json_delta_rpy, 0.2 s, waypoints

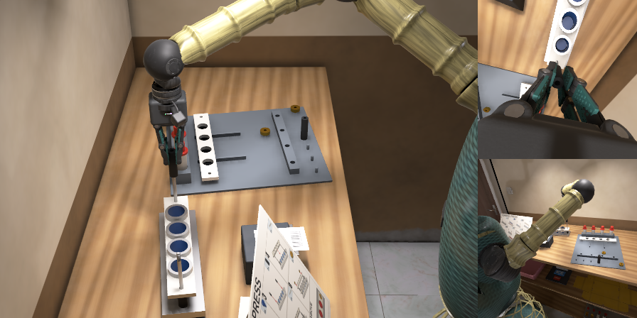R 807 40 215, -1 4 -100, 88 47 1, 15. Base. Camera 200 1129 1088, 31 -75 -59, -93 -37 -2

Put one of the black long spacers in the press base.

{"arm": {"position": {"x": 0.2, "y": -0.3, "z": -8.2}, "rotation": {"roll": 0.0, "pitch": 0.2, "yaw": 0.0}, "grip": 0.00}, "base": {"forward": 0.1, "left": 0.0, "turn_left": 0.0}}
